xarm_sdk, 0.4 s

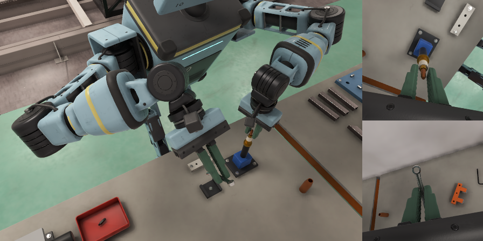R 555 -288 1207, 75 5 -65, -8 -98 -16, 8. L 440 -20 1013, 0 0 -100, -99 -12 0, 17. Base. Camera 713 -511 1691, -50 39 -77, 60 80 2
right.set_servo_cartesian([554.7, -287.7, 1207.2, -166.2, -47.7, -14.9])
right.set_gripper_position(61)
left.set_servo_cartesian([439.7, -19.7, 1013.3, 179.9, -0.2, -83.1])
left.set_gripper_position(132)
base.move(0.0, 0.0, 0.0)

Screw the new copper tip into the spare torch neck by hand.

right.set_servo_cartesian([554.6, -287.7, 1208.3, -166.1, -47.7, -14.9])
right.set_gripper_position(0)
left.set_servo_cartesian([439.3, -20.0, 1014.1, 180.0, -0.2, -32.7])
base.move(0.0, -0.1, 0.0)
